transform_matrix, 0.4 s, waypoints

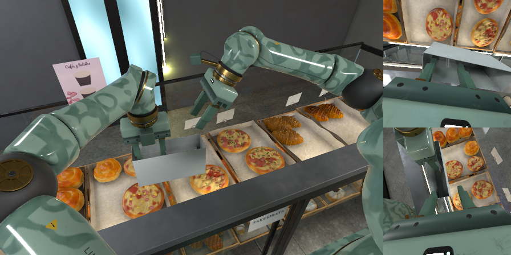R 483 66 160, 7 53 -85, 99 -12 1, 50. L 470 206 83, 0 -1 -100, -12 -99 1, 52. Camera 12 252 537, 73 -26 -63, -36 -93 -3
right matrix: 0.096 0.993 0.072 0.483 0.840 -0.120 0.529 0.066 0.534 0.009 -0.845 0.160; gripper: 0.050
left matrix: 0.993 -0.118 0.000 0.470 -0.118 -0.993 -0.006 0.206 0.001 0.006 -1.000 0.083; gripper: 0.052

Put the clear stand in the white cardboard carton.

right matrix: 0.097 0.993 0.071 0.483 0.841 -0.120 0.528 0.066 0.532 0.009 -0.847 0.160
left matrix: 0.993 -0.118 0.001 0.470 -0.118 -0.993 -0.005 0.206 0.002 0.005 -1.000 0.105
